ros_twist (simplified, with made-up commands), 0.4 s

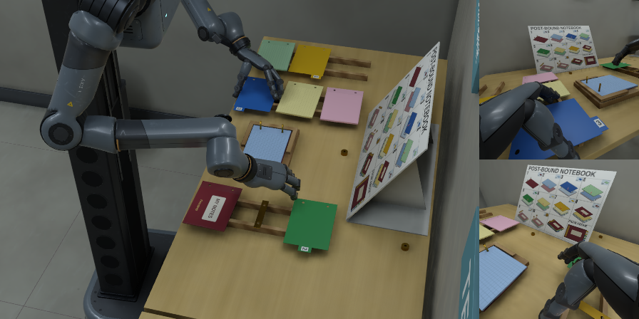R 382 -185 64, -9 47 -88, 99 9 -5, 96, tips 17 -12 122, 29 104 124, 6 106 125, -18 106 121. L 289 201 26, 5 -58 -81, -98 12 -14, 96, tips 17 15 121, 29 -107 123, 6 -109 124, -18 -109 120. Base. Camera 552 -1443 1288, -14 73 -67, 98 17 -2

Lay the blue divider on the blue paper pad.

right_twist: {linear: {x: 0.000, y: 0.000, z: 0.000}, angular: {x: 0.00, y: 0.00, z: 0.00}}
right_gripper: {position: 0.096}
right_thumb: {thumb_x: 0.000, thumb_y: 0.000, thumb_z: 0.000}
right_index: {index_x: 0.000, index_y: 0.000, index_z: 0.000}
right_middle: {middle_x: 0.000, middle_y: 0.000, middle_z: 0.000}
right_ring: {ring_x: 0.000, ring_y: 0.000, ring_z: 0.000}
left_twist: {linear: {x: 0.004, y: -0.001, z: -0.012}, angular: {x: 0.00, y: 0.00, z: 0.00}}
left_gripper: {position: 0.095}
left_thumb: {thumb_x: 0.000, thumb_y: 0.000, thumb_z: 0.000}
left_index: {index_x: 0.000, index_y: 0.000, index_z: 0.000}
left_middle: {middle_x: 0.000, middle_y: 0.000, middle_z: 0.000}
left_ring: {ring_x: 0.000, ring_y: 0.000, ring_z: 0.000}
cmd_vel: {linear: {x: 0.000, y: 0.000}, angular: {z: 0.000}}
